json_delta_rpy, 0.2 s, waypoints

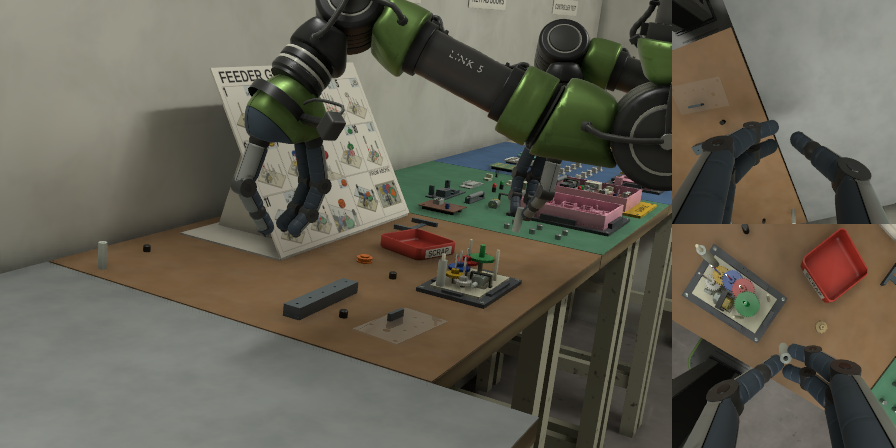R 318 -112 106, 20 2 -98, 64 -76 11, 0, tips 0 -9 146, 12 12 148, -12 5 145. L 431 381 149, 0 0 -100, 40 92 0, 13, tips 0 16 145, 12 -14 147, -12 -14 146. Base. Camera -87 1169 391, 48 -84 -25, -86 -51 9

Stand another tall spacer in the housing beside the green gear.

{"right": {"position": {"x": 1.4, "y": 26.7, "z": 0.9}, "rotation": {"roll": -1.8, "pitch": 6.8, "yaw": -18.7}, "thumb": {"thumb_x": 0.0, "thumb_y": 4.2, "thumb_z": -1.5}, "index": {"index_x": 0.0, "index_y": -7.1, "index_z": -3.2}, "middle": {"middle_x": 0.0, "middle_y": 0.0, "middle_z": -0.1}}, "left": {"position": {"x": 0.2, "y": 0.1, "z": -0.1}, "thumb": {"thumb_x": 0.0, "thumb_y": 0.1, "thumb_z": 0.3}, "index": {"index_x": 0.0, "index_y": -0.7, "index_z": -0.1}, "middle": {"middle_x": 0.0, "middle_y": -0.1, "middle_z": 0.0}}, "base": {"forward": 0.1, "left": -0.1, "turn_left": 0.0}}
